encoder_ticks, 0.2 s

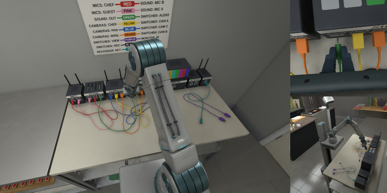R joints -12 42 0 106 -45 9 56, 644 106 54, 44 -1 -90, -1 -100 0, 10. Torso joints 588. Base. Camera 1 135 738, 66 -13 -74, -20 -98 0
1909,2528,2053,3258,1534,2147,2691,10,588,0,0,2048

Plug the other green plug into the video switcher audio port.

1919,2533,2063,3247,1536,2155,2683,0,588,0,0,2048
